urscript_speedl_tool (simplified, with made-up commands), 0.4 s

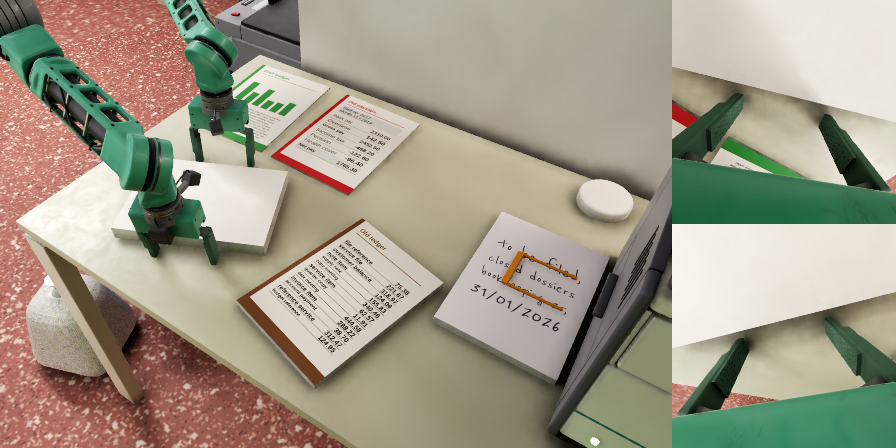R -278 787 663, 2 99 12, 99 0 -16, 104. L -238 788 927, -2 99 -12, -99 0 15, 104. Base. Camera 801, 0 73 68, 100 0 0

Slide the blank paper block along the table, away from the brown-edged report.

right: speedl(in_tool([0.056, -0.003, 0.007, 0.00, 0.00, 0.00]), a=5)
right: rq_move(0)
left: speedl(in_tool([0.060, 0.000, -0.007, 0.00, 0.00, 0.00]), a=5)
left: rq_move(0)
set_base([0.000, 0.000, 0.000])
